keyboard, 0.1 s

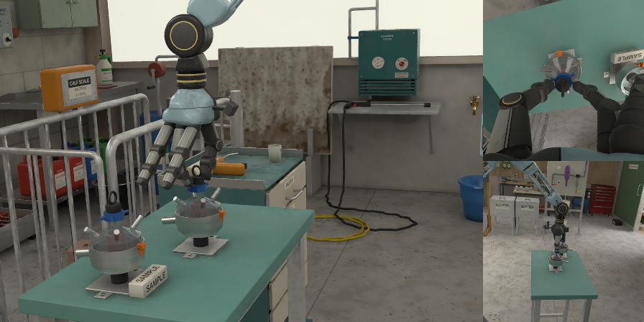R -104 301 1228, -1 100 0, -56 0 -83, 35, tips 0 -30 176, 30 125 157, 0 28 178, -30 125 157. Camera 1302, -1 22 98, 100 4 0

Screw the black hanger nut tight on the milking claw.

> q10
